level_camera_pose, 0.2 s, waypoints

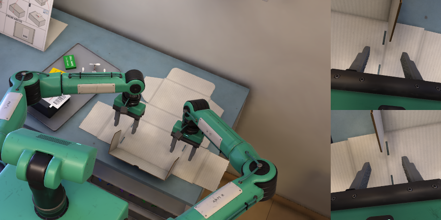R 176 1488 854, -16 94 -29, -90 -1 43, 64. L -37 1489 960, -13 94 -30, -90 1 44, 64. Base. Camera 2356, 6 82 57, 100 -8 0
R544872463484594471410499543064 L491872490487594470410501544064 B500500500

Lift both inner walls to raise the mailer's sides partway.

R548869464489598485410497543064 L489869494495598482410503544064
